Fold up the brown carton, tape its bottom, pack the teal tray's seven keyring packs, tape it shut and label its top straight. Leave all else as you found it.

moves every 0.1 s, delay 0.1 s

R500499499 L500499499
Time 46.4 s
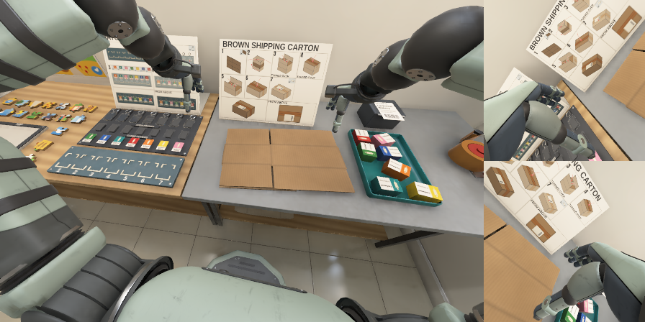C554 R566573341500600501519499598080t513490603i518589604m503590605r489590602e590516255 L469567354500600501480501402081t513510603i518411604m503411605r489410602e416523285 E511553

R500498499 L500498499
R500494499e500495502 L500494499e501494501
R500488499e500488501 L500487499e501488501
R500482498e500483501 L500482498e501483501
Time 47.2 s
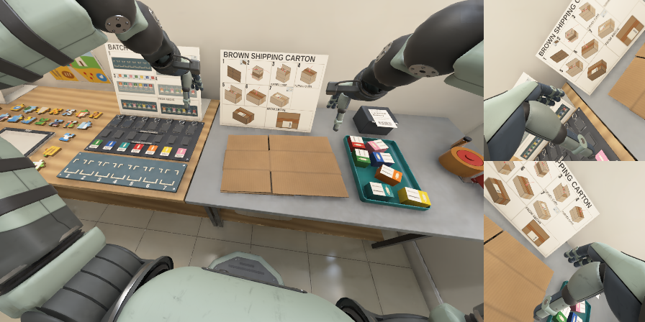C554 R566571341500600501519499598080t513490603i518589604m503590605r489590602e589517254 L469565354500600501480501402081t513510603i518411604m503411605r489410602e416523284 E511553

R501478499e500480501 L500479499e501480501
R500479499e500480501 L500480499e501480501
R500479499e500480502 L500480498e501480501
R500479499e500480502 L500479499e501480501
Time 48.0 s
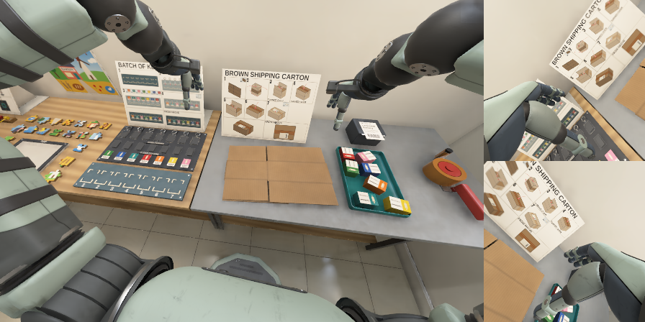C554 R566571341500600501519499598080t513490603i518589604m503590605r489590602e589517254 L469565354500600500480501402081t513510603i518411604m503411605r489410602e416523284 E511553

R500479499e500480501 L500479498e501479501
R501479498e500480501 L500480498e501480501
R501479498e500480501 L500479499e501480502
R500479499e499480502 L500478499e501480502
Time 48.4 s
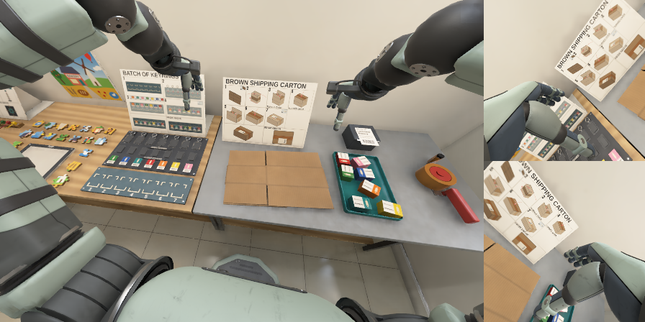C554 R566571341500600501519499598080t513490603i518589604m503590605r489590602e589517254 L469565354500600500480500402081t513510603i518411604m503411605r489410602e416523284 E511553

R500480499e500480502 L500480499e501480502
R500484499e501482503 L500485499e499482502
R500490499e501487503 L500490498e499487502
hold
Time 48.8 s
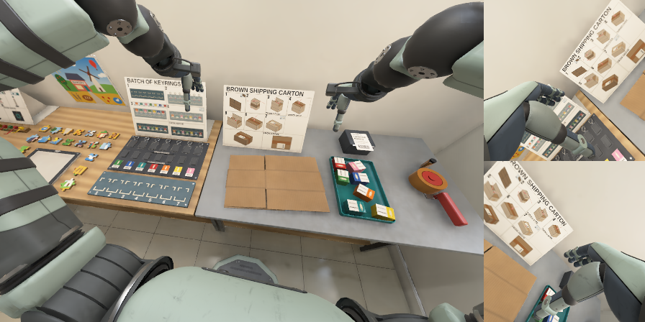C554 R566572341500600501519499598080t513490603i518589604m503590605r489590602e590517254 L469567354500600501480501402081t513510603i518411604m503411605r489410602e416523284 E511553

hold
L501499499
hold
R500499498
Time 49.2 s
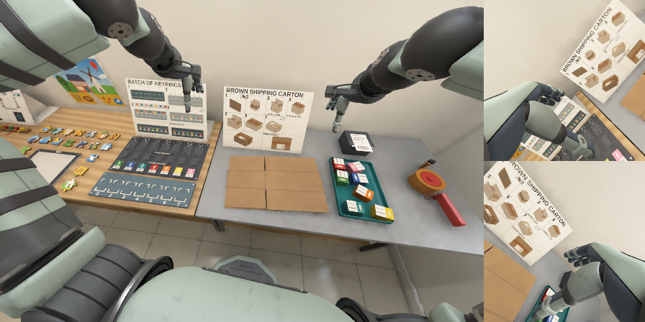C554 R566573341500600501519499598080t513490603i518589604m503590605r489590602e590516254 L469567354500600500480500402081t513510603i518411604m503411605r489410602e416523284 E511553

E497499
E480494
E450485
E416475
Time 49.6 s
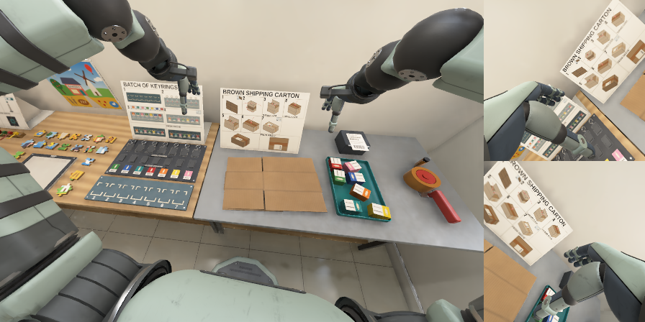C553 R561573343500600501515499599080t513490603i518589604m503590605r489590602e589516258 L464567352500600501485501401081t513510603i518411604m503411605r489410602e413523281 E508553

E390468
E379465
E386467
E410473
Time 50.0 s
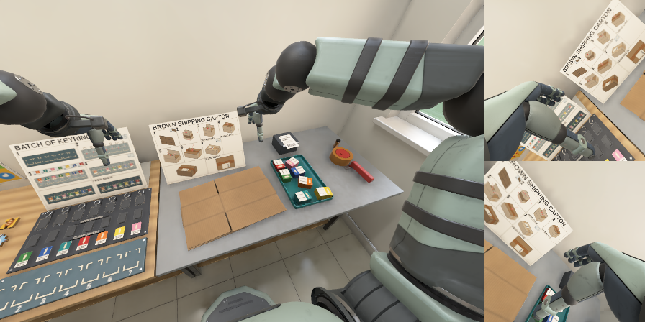C544 R497576356499600500464499593080t513490603i518589604m503590605r489590602e563520296 L408570315500600501536501407081t513510603i518411604m503411605r489410602e400526228 E478544

E444483
hold
hold
hold
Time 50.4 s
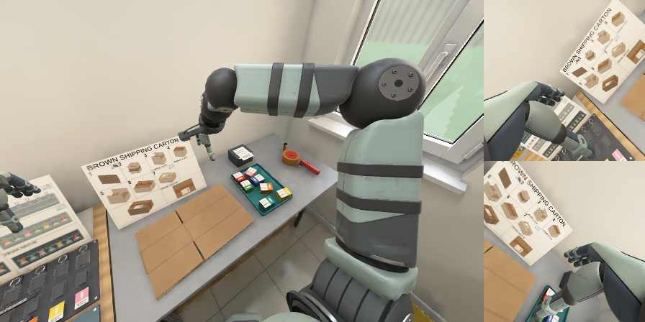C541 R473578352499600500447499585080t513490603i518589604m503590605r489590602e550521306 L393571296500600501553501415081t513510603i518411604m503411605r489410602e402527208 E468541

hold
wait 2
B501499501
B508494507
B519487517
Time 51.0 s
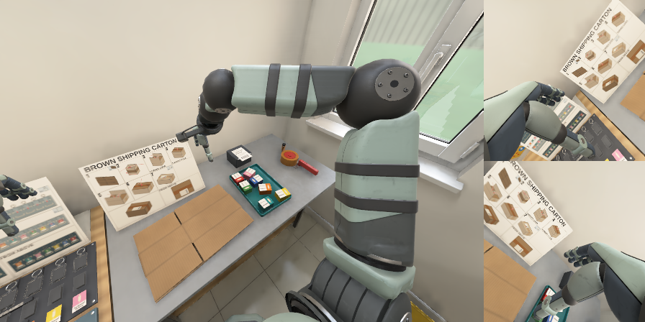C541 R472577353499600501446499584080t513490603i518589604m503590605r489590602e549521307 L393571295500600501553501415081t513510603i518411604m503411605r489410602e402527209 E467540

B528480525
B529479526
B522484519
hold
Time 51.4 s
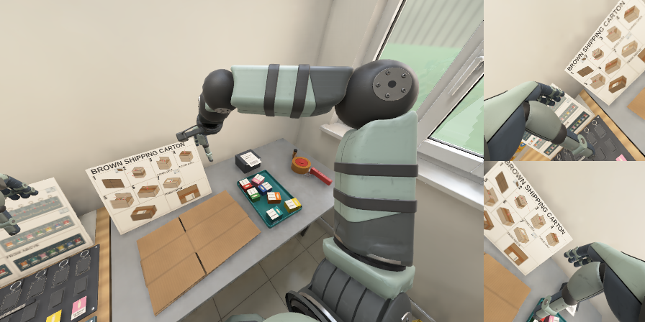C541 R472578352499600500446500584080t513490603i518589604m503590605r489590602e549521303 L393572295500600500553500415081t513510603i518411604m503411605r489410602e402527206 E467540

hold
hold
hold
hold
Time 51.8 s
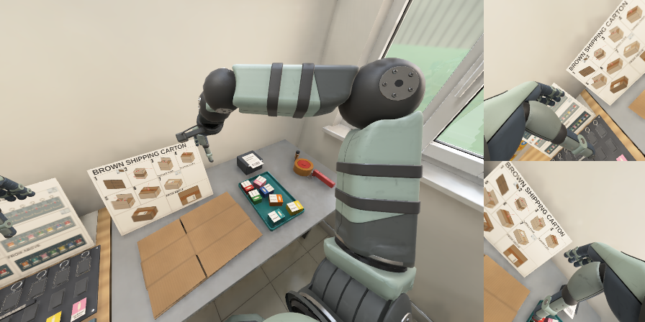C541 R473577352499600501446499584080t513490603i518589604m503590605r489590602e550521307 L393571295500600502553501415081t513510603i518411604m503411605r489410602e402527209 E467540

hold
hold
hold
hold
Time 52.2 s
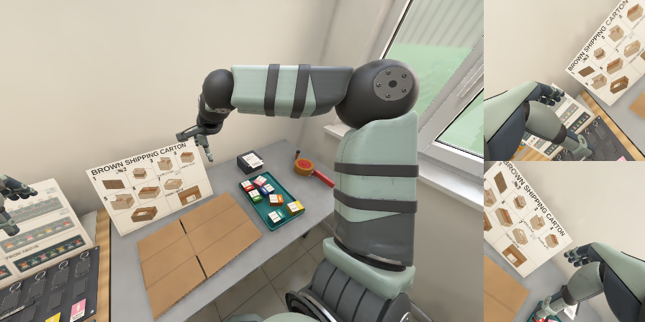C541 R472578352499600500446500584080t513490603i518589604m503590605r489590602e549521305 L393572295500600500553500415081t513510603i518411604m503411605r489410602e402527207 E467540

hold
E503502
E522510
E552523
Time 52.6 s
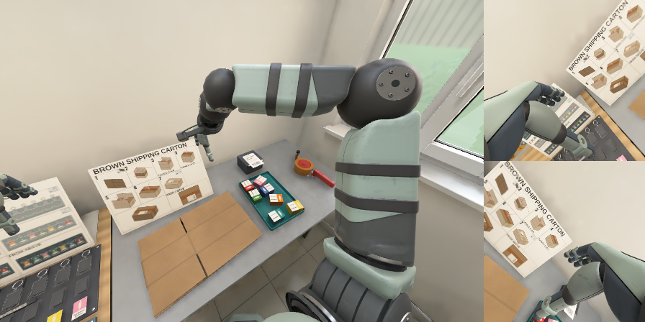C542 R475577353499600500448499586080t513490603i518589604m503590605r489590602e551521305 L394571298500600501551501414081t513510603i518411604m503411605r489410602e402527210 E469541

E581537
E596544
E589541
E562528
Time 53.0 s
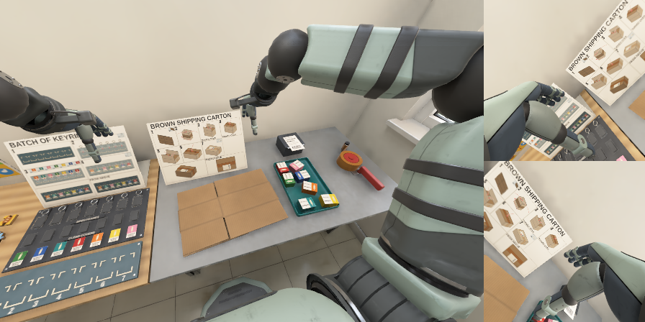C551 R522574356499600501482499598080t513490603i518589604m503590605r489590602e575517284 L426568333500600501517501402081t513510603i518411604m503411605r489410602e402523249 E489551

hold
hold
hold
hold
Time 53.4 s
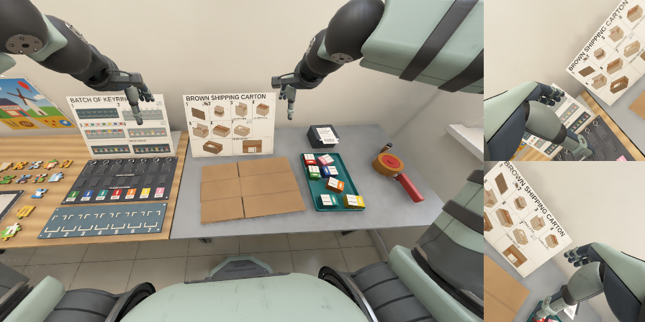C554 R536573354499600501494499600080t513490603i518589604m503590605r489590602e581516276 L439567342500600501506501400081t513510603i518411604m503411605r489410602e405522261 E496554

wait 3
Lt509494502i500496498m500498500
Lt536473499i502487494m500491498r500496499
Lt550447486i503476485m500478494r499490496
Lt539428469i504474481m500471487r497477487
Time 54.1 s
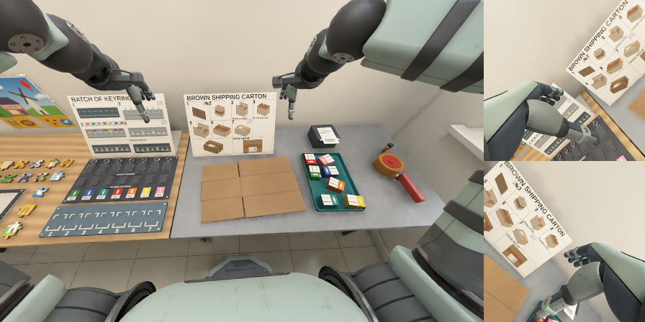C554 R536573354499600501494499600080t513490603i518589604m503590605r489590602e581516276 L439567342500600501506501400080t535497605i519404601m503405604r489408602e405522261 E496554

Lt502426460i503480483m500476487r496475483
Lt486451472i502489489m500486490
Lm500492494
Lt490493497i501498497m500495495r499496496
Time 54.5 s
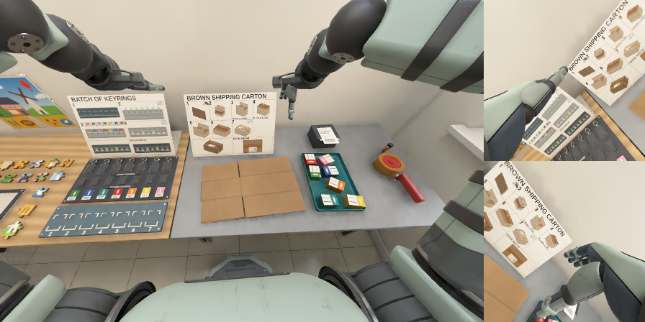C554 R536573354499600501494499600080t513490603i518589604m503590605r489590602e581516276 L439567342500600501506501400027t555418565i522382584m503376591r486382585e405522261 E496554

R501501499500499500500t500501500i500499500m500499500r500499500 L500501499t493496498m500496496
R507514497501491502500t500504501i500496501m500495500r500496500 L499515495499508501500r500498498
R513530494503481504500t500507501i500493501m500492500r500492500 L497533490497517502500
R517539492504475506500t500510501i500491501m500490500r500490500 L496543488497522503500
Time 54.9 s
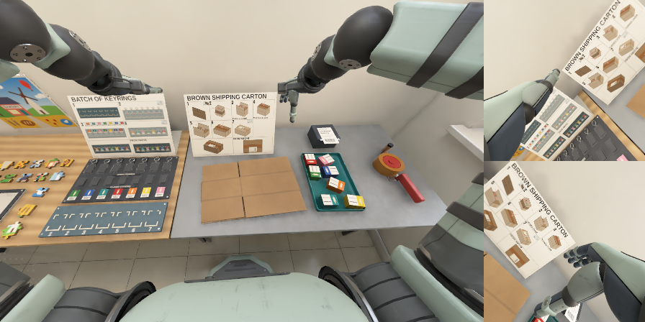C554 R539579353497600502480497598079t513493604i518585605m503585605r490586602e590521276 L438574340499600499494499400024t546413562i522382585m503371586r485379582e401526260 E496554

R518540492505474506500t500511500i500489500m500490500r500489500 L495545488497523503500
R518540492505474506500t500511500i500489500m500489500r500489500 L495544488496523502500
R517540492504474506500t500511500i500489500m500489500r500489500 L495545487496523502500
R517540492504473506500t500511500i500490500m500489500r500489500 L495545487496523502500
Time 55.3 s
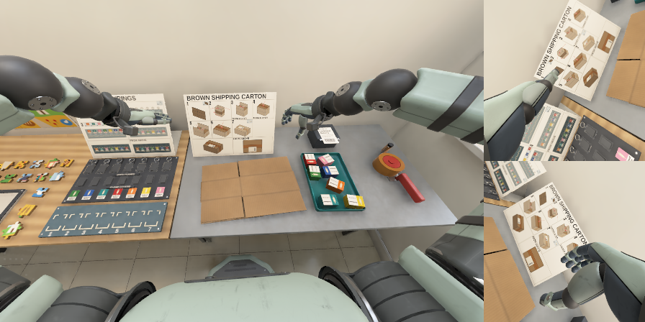C554 R546597350487599506444488582052t513507605i518571606m503572605r490572602e609538273 L435594335493600495460492409024t546413562i522382585m503371586r485379582e391537259 E496554

R517540493505473506500t500505500i500496500m500495500r500495500 L494544488497523502500
R517540493505474506500t500504500i500496500m500495500r500496500 L494544488497523502500e490524505
R517540493505474506500t500501500i500498500m500499500 L494545488497523503500
R517540493505474505500t501511498i500492499m500496499 L494545488496523503500
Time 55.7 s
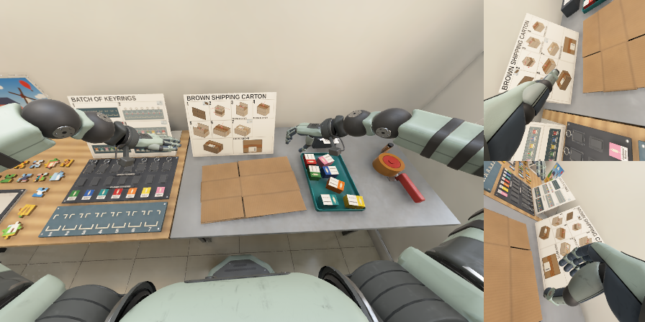C554 R553615347476597505418477553039t513513605i518565606m503565605r490565602e616552273 L433614330487599493432486429024t546413562i522382585m503371586r485379582e386547260 E496554

R518540494504474505500t500501500i500499500m500499500 L495544487496523502500
R517540494504474506500t499500500 L495544487497523502500
R517540493504474506500 L494544488497523502500
R516541493504476505500t500499500 L495545489497521502500
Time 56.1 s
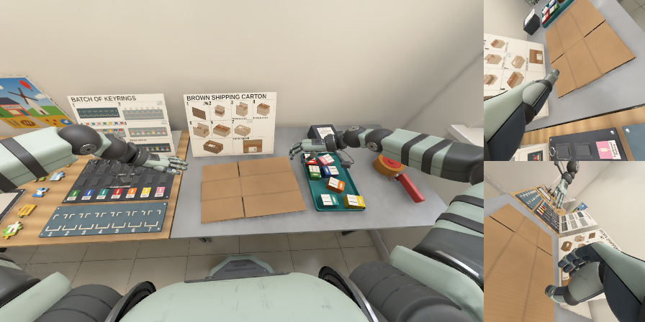C554 R559631345468595501407468521035t513516604i518563605m503564605r490565602e614558279 L430631326481598493414480453024t546413562i523382585m503371586r485379582e386551264 E496554

R514542494504479504500 L497545490497519502500
R511544496503484504500 L500547491498515502500
R508545497502489503500 L502547493499510501500e508521520
R505531497501494501500 L501532496500506501500e505517513
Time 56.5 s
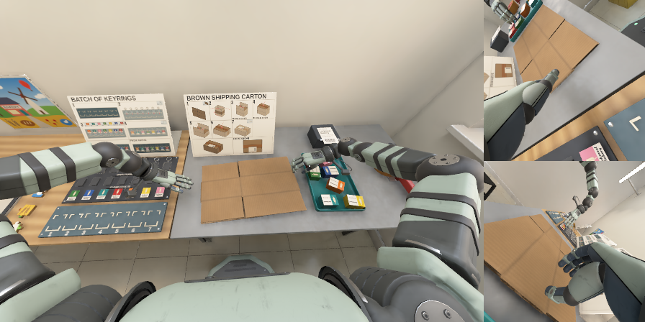C554 R565650343462593496408462492036t513515604i518564606m503564605r490565602e608572290 L430652322477597495405476478024t546413562i523382584m503371586r485379582e390556272 E496554

R501511498 L500511498i500498497
L500500498
R500498497500500500500
R500499499
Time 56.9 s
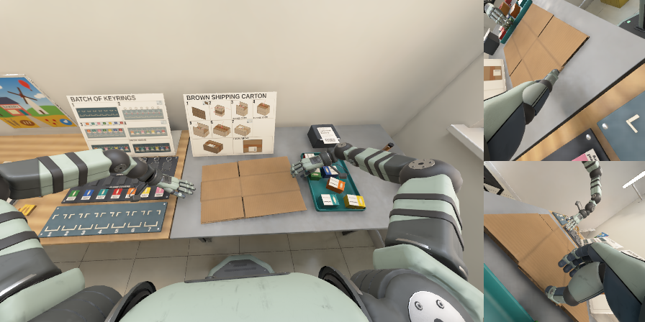C554 R566655343462592495408462488036t513515604i518564606m503564605r490565602e605579292 L430657321476597496405476481024t546413562i522382585m503371586r485379582e391560275 E496554

hold
L500500500
R500506498 L500507500
R500515497500501500500 L501515502
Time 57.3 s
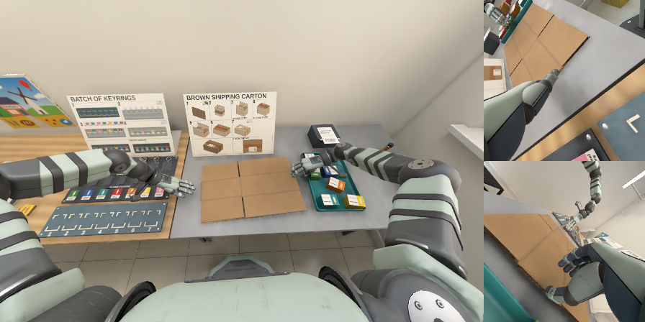C554 R566656343462592495408462488036t513515604i518564606m503564605r490565602e605580292 L430658322476597496405476481024t546413562i522382585m503371586r485379582e391561276 E496554

R500521497 L501520503499501500500
R500521498501501500500 L501520504
R500514498 L500514502
Rt499497501 Lm500501501
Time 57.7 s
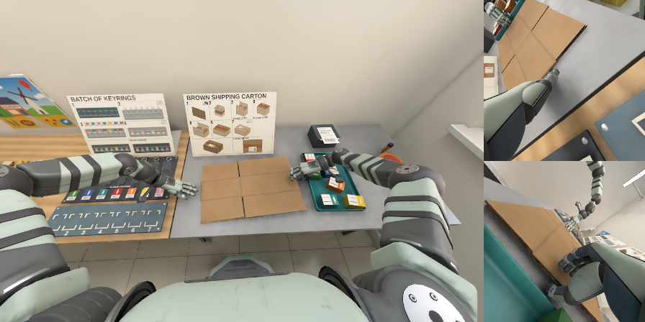C554 R566663343462592496408462489032t513519603i518564606m503564605r490565602e603585293 L430665324477597495405476482024t546413562i522382585m505370584r485379582e393564280 E496554

R498507498t500494502
Rt500493502 Lm500502503
Rt500491502 L501503500i500498497
R497503497t499490502 L502500500i500498496m499503504
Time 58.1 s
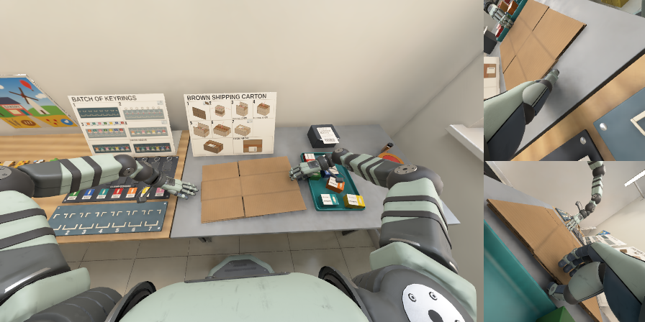C554 R567663344463593497408463489030t513521604i518564606m503564605r490565602e603586294 L430666324478598496404478482025t546413562i522382584m504369583r485379582e393565280 E496554

R496499497t499489502 L502497500m499504504
R495499497t499489501 L503497500
R493500497 L504498499
R490501496t499492500 L504499499m498501501
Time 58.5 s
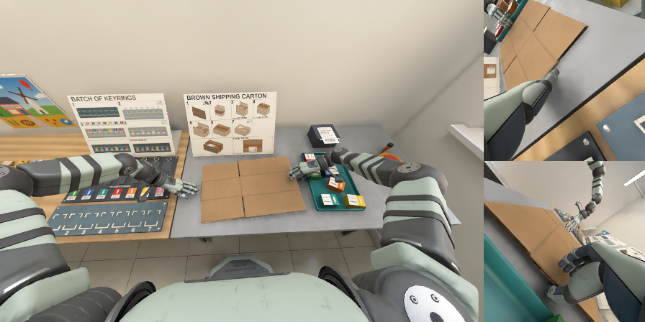C554 R565662343462593496408462489037t513514605i518564606m503564605r490565602e603584293 L431665324478597495404477482023t546413562i522381584m504372586r485379582e393565280 E496554

R489502497t499495500 L504500499m498501501
R489503497 L504501500m499500500
R489504497t499501500 L504501500m499501501
R492504497t500502500 L504501500
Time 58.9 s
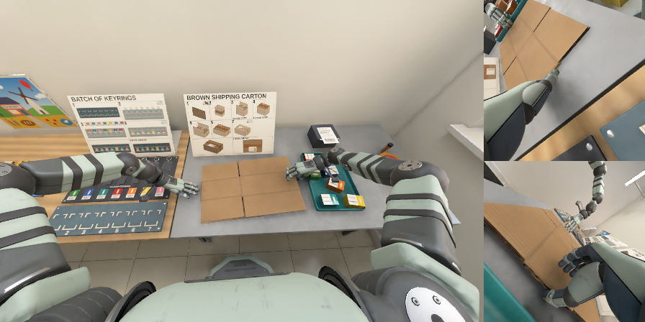C554 R561662343463593497408463489043t512508605i518564606m503564605r490565602e603582294 L433664324477597495404477482023t546413562i522381584m503373587r485379582e394564281 E496554

Rt500504500
Rt500505500
R498503497t500505500 Lm500499500
Rt500505500
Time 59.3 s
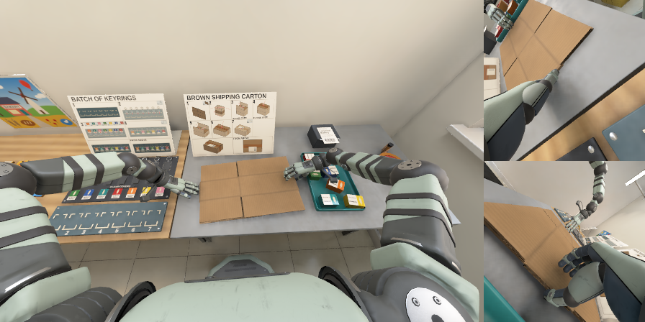C554 R560662342463593497408463489040t512511605i518564606m503564605r490565602e603582294 L433664324477597495404477482023t546413562i522381584m503374588r485379582e394564281 E496554

Rt501506500 Lm500498498
R495501498 L501501499m500498498
R492499497t502507500
R490497497 Li500500499m500498497
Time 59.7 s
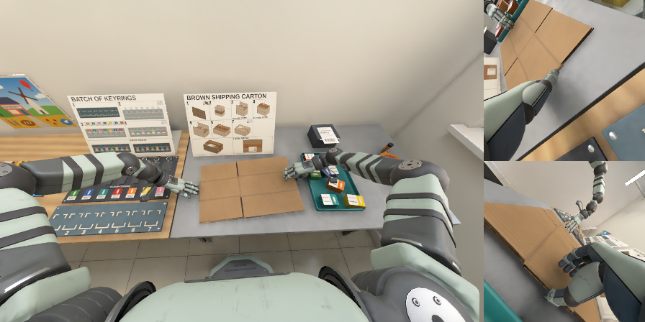C554 R559662342463593497408463489041t512510605i518564606m503564605r490565602e603582294 L433664324477597496404477482023t546413562i522381584m504374589r485379582e394564281 E496554

R491495497t502511499 Lm499497496
R492492498499500502500t502514499
R494490498t501517499 Li500499499m499495494
R493489498t501519498 Li500496496m499494493
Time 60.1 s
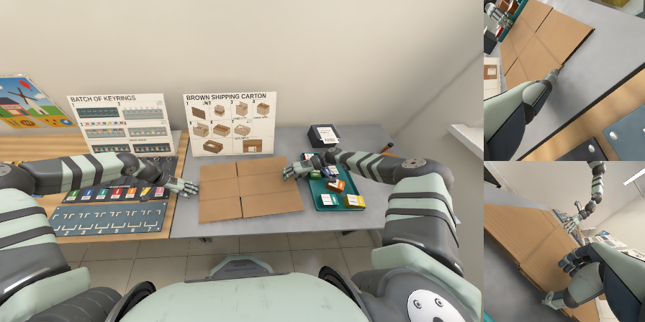C554 R557660342462592496408462490046t513505605i518564606m503564605r490565602e603580294 L433664324477597496404477482021t546413562i522383586m504375589r485379582e394564280 E496554

R492487498t501521498
R491483498500499502500t501523497
R489480497500499503500t502525497 Li500499499m499494493
R488479497t502527496 Lm499493492
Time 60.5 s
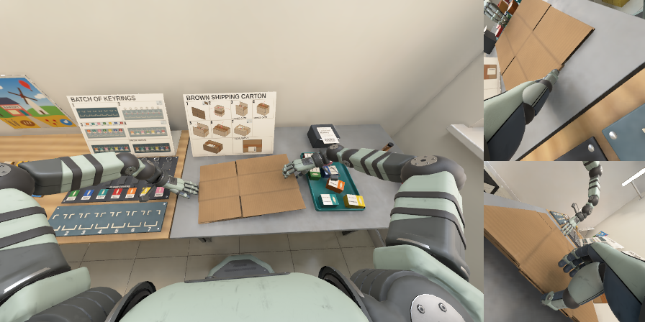C554 R556654342461592496408461491046t512505605i518564606m503564605r490565602e604576293 L432664324477597495404477482023t546413562i522380583m504375589r485379582e393564280 E496554

R488480497500499503500t502530496 Li500499499
R489486498t502531495 Lm500492490
R491494498t502530495 Li500499499m500491490
Rt503530494
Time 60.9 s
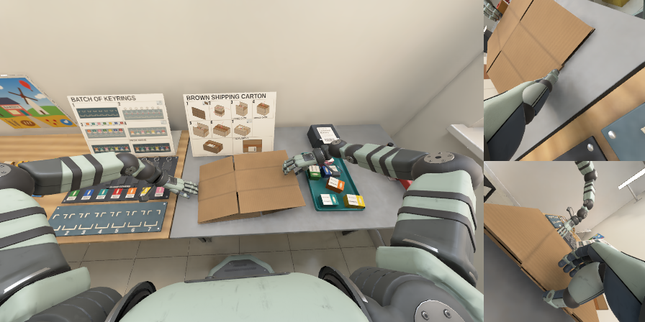C554 R555647342460592496409460491042t512509604i518564606m503564605r490565602e606571292 L432664324477597495405477481023t546413562i522379582m503375589r485379582e393564280 E496554

Rt503530494 Lm500490489
Rt502519497i500498500m500499500r500499500
R490494497499499507500t501506500i500496500m500496500r500496500
R490487497498499514500t501511499i500495499m500498499r500493500 Lm500489486
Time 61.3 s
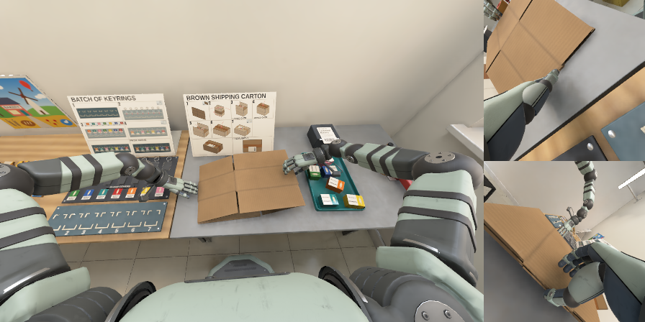C554 R555647342459591496409459491040t512510604i518563606m503563605r490564602e606571292 L432664324477597496405477481023t546413562i522379581m504375590r485379582e393564280 E496554

R492484498498499518500t501513499
R493482498498499519500r500497500 Lm500490486
R492483497498499519500
R489484497498499518500t501517499r500502500 Lm499490486
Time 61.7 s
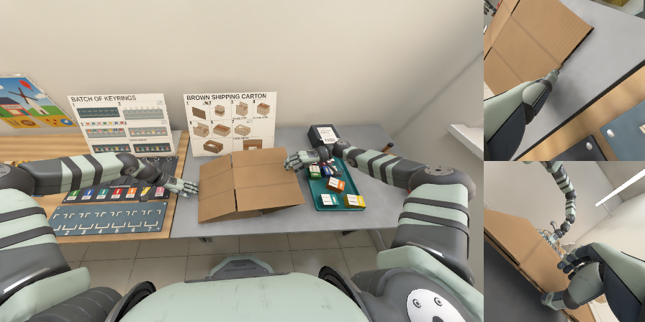C554 R553639342439579494422439491041t512506604i518558605m503562604r490558602e609580288 L432664324477597495405477481024t546413562i522379581m504373589r485379582e394564280 E496554

R485485496498500515500t501517499i500499500m500499500 Lm500489484
R481487495498500512500t501514499r500499500 Lm500489483
R482485495499500508500t500509499i500497500m500497500r500497500 Lm500493488
R481485493500500505500t500508499i500496499m500497500r500496500 Lm500496492
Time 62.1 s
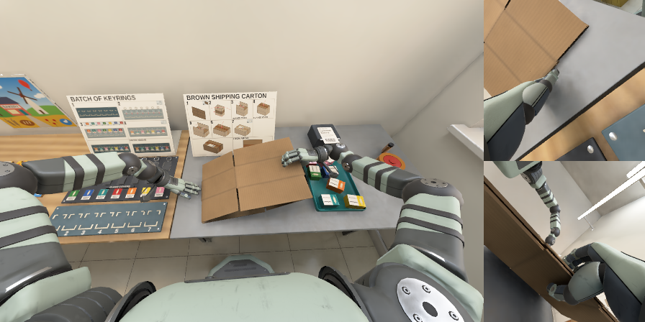C554 R547633340425566492435425493027t513520604i518558605m503561604r490559602e610588285 L433665324476597495405476482028t546413562i522379581m503365578r485379582e395564280 E496554

R479486493500500504500t500509498i500495499m500497500r500497500 Lm500496492
R478488494t501511498i500494499m500497500 Lm501496492
R483493496500499502500r500498499 Lm502495491
R490499497t501508499i500496500 Lm502495491
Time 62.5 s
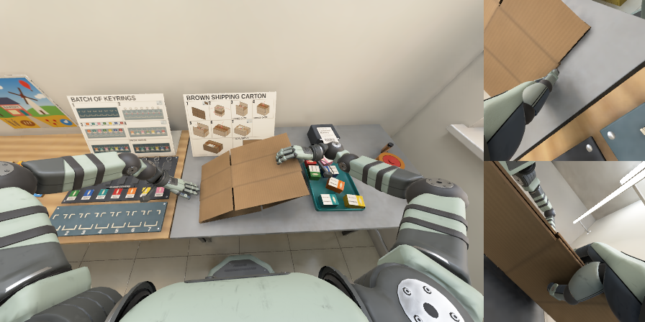C554 R540626339422562492439421493023t513522603i518557604m503558604r489557603e610587285 L432665324475597495405475481026t546413562i522379581m502369583r485379582e394564281 E496554

Rt500501500i500498500m500500501 Lm502495491
Rt499496501i500499500m500501500r500500501 L502499499500501499500m502495492
Rt499494501i499500500r500501500 Lm502496492
Rm500501500 Lm502496492
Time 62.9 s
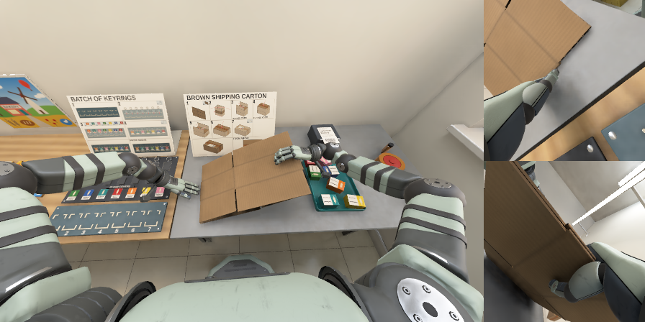C554 R539626338421561492440421493020t513524603i518556605m503558605r489556602e611587285 L433665324476597495405476482026t546413562i522379581m503369583r485379582e395564281 E496554

R497501498t500501500i500499500 Lm502496492
R496502499t501503499i501499500m500500501r500499500 Lm502497493
R495502499i501500500r500499500 Lm502497493
R495503498t500501500m500501500r500501500 Lm503497493
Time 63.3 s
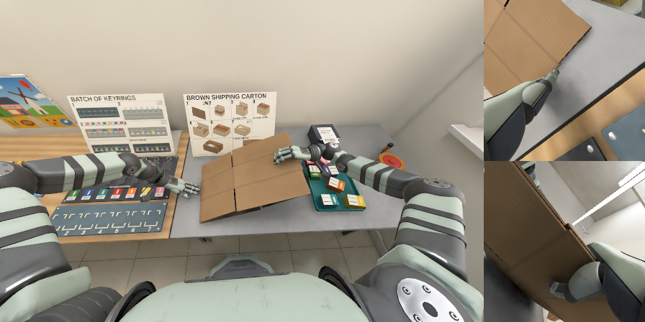C554 R538626338421561492440421493021t513524603i518558605m503559605r489557602e610587285 L433665324476597495405476482026t546413562i522379581m503369583r485379582e394564281 E496554

R494503498t500499500i500501500 Lm503496492
R494503498t500498500i500502499m500503499r500502500 Lm503496491
Rt500493501i500505500m500506500r500507500
R494503498t500487501i499510500m500510500r500512500 Lm503494488
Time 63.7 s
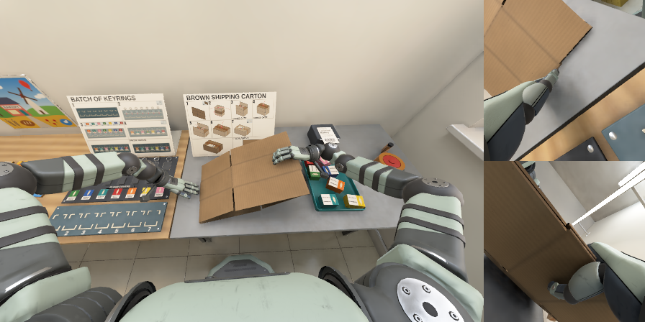C554 R537627338421561492440420493029t513520604i518562605m503562605r489561602e610588285 L433665324476597495405476482026t546413562i522379581m504370583r485379582e394564281 E496554

R494502498t499482500i499514500m500514500r501515500 Lm502496491
R496501498t499480499i499516499m500516499r500514500 Lm502495492
R497501498t500479498i500513500r500511500
Rt500480497i500509500m500508500r500509500 Lm501496495
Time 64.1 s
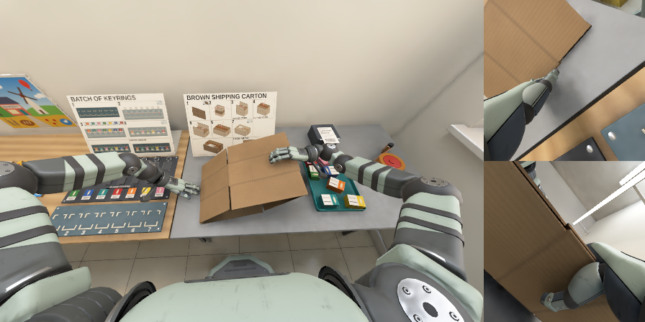C554 R536628338421561492439421493064t513501604i517578605m503578605r490576602e610588285 L433665324476597494405475482026t546413562i522379581m505370580r485379582e395564281 E496554

R497501498t500483496i500505501m500507501r500509500
R497501498t500486495i500507499m500508501r500509500 Lm500496496
R496502498t500491495e499503500 Lm500496497
R494503498t501496497r500504500 Lm500496498
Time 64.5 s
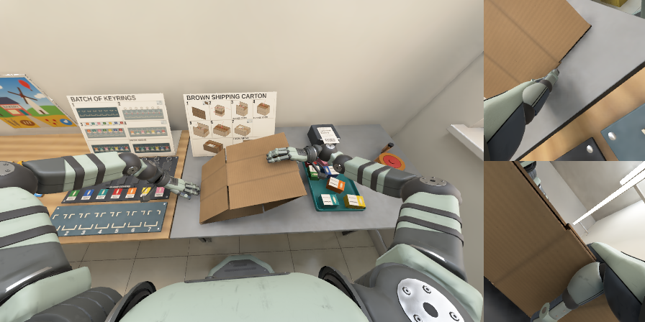C554 R535628338421561492439421493080t513480599i517588605m503587605r490588602e609588286 L433665324476597495405475482026t546413562i522379581m505370580r485379582e395564281 E496554

R493503498t502501500i500501500
R493503498t500505503
R493504498t501507504 Lm499497496
R492504498t501508504 Lm499497496
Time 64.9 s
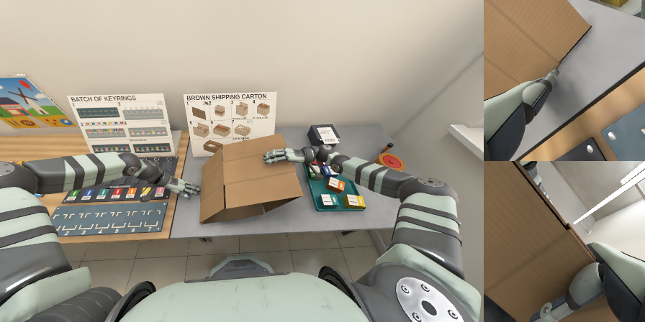C554 R533629338421561492439421493080t514481599i517589604m503589605r489590602e609589286 L433665324476597495405476482026t546413562i522379581m505369582r485379582e395564281 E496554

R492503498t503507503 Lm499497497
R493503498t500507502 Lm499498498
R495502498t499507502 Lm499498498
R498501498t498506501 Lm499499499
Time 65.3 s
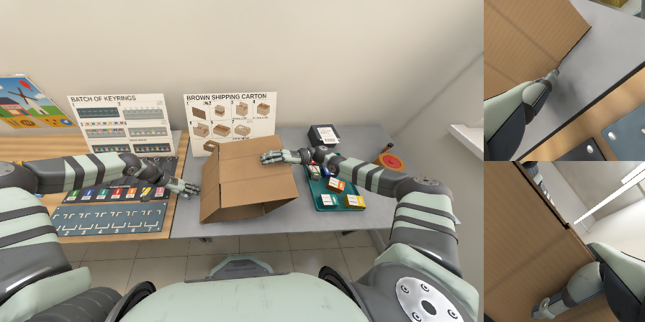C554 R530631337421561492439421493080t515489603i517589604m503589605r489590602e608589287 L433665324476597495405476482026t546413562i522379581m504369583r485379582e395564281 E496554

Lm499499499
Rt499503501
Rt499502500 Lm499499498
Lm499499498
Rt500502500 Lm499500499
Lm499500499
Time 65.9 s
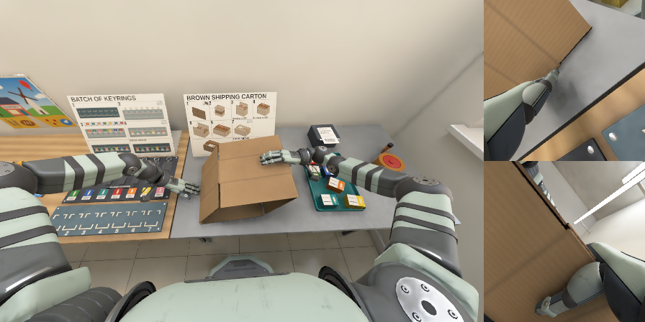C554 R530631337422561491439421493080t513494603i517589604m503589605r489590602e608589287 L433665324477597495404476482025t546413562i522379581m504371586r485379582e394564281 E496554

Rt500502500 Lm499498498
Lm499499498
Rt500500499
Lm499499497
Lm498498496
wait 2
Lm499499497
Lm499498495
Lm499498495
Lm499498495
Lm499497493
hold
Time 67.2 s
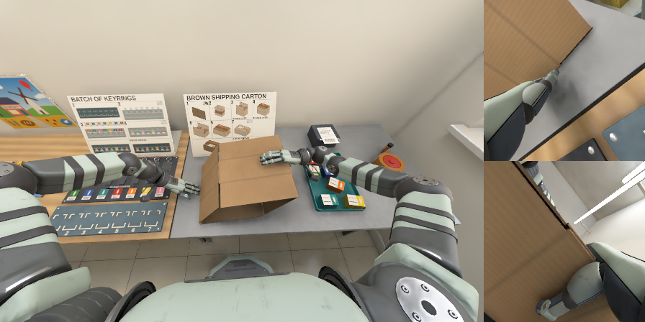C554 R530631337422561491439421493080t513494602i517589604m503589605r489590602e608589287 L433665324477597495404477483025t546413562i522379581m503371586r485379582e394564281 E496554

Lm499496491
Lm499495491
Lm499497496
Lm500498497
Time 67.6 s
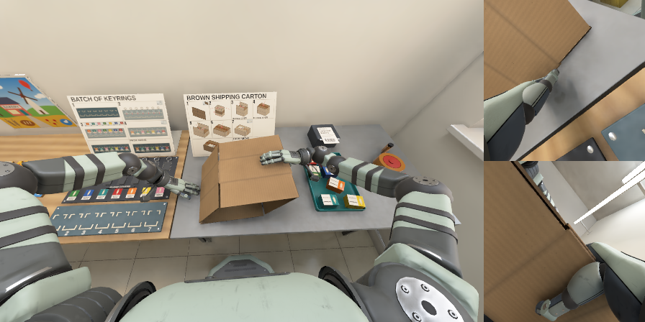C554 R530631337422561491439421493080t513494602i517589604m503589605r489590602e608589287 L433665324476597495405476482026t546413562i522379581m503370581r485379582e395564281 E496554

Lm501498498
Lm501498499
hold
Rt499500500 Lm501498499
hold
Lm502498499
Lm502499499
Lm502499499
Lm502499499
